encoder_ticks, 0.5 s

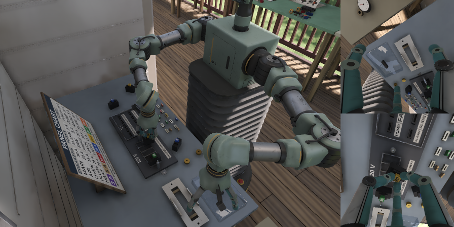R joints 89 2 -103 81 -122 100 60, 495 37 100, 1 -11 -99, -98 19 -3, 15, tips 0 -14 146, 14 8 146, -14 7 147. L joints 93 71 -89 99 -126 114 -6, 450 450 198, 0 0 -100, 100 7 0, 142, tips 0 82 147, 71 -41 147, -71 -41 147. Torso joints 386. Base. Camera 726 704 901, -33 -64 -69, -89 46 -1
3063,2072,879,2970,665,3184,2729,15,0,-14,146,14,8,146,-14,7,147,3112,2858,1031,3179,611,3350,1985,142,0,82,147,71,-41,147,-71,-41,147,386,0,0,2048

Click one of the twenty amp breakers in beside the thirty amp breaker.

3055,1924,851,2767,692,3151,2514,0,0,-8,143,3,3,140,-2,2,141,3112,2857,1031,3181,611,3351,1987,142,0,82,147,71,-41,147,-71,-41,147,386,0,0,2048
